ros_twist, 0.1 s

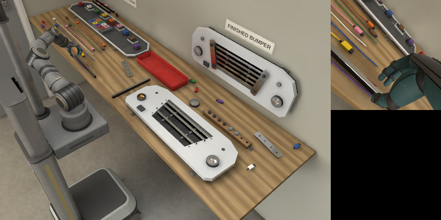R 305 517 99, 0 0 -100, 100 -3 0, 23, tips 13 22 105, 20 57 105, 5 57 105. Base. Camera -224 -1059 1162, 44 56 -70, 78 -62 0

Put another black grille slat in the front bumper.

twist: {linear: {x: 0.012, y: 0.004, z: -0.021}, angular: {x: 0.00, y: 0.00, z: 0.00}}
gripper: {position: 0.023}
thumb: {thumb_x: 0.000, thumb_y: 0.000, thumb_z: 0.000}
index: {index_x: 0.000, index_y: 0.000, index_z: 0.000}
middle: {middle_x: 0.000, middle_y: 0.000, middle_z: 0.000}
cmd_vel: {linear: {x: 0.000, y: 0.000}, angular: {z: 0.00}}
